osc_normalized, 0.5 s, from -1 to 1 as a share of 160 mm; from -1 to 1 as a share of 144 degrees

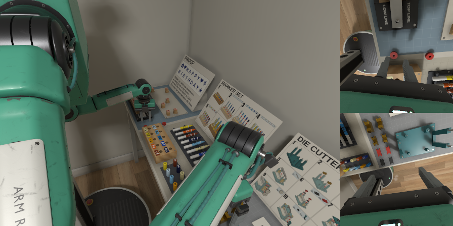R 405 -424 267, 0 0 -100, 0 -100 0, 110. L 359 238 60, 1 0 -100, 98 -21 1, 34. Base. Camera 187 -626 740, 28 76 -59, 94 -34 1

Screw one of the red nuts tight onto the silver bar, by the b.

[0.000, -0.003, -0.001, 0.000, 0.000, 0.000, -1.00, -0.047, -0.034, -0.241, 0.000, 0.000, 0.000, 0.38, 0.000, 0.000, 0.000]
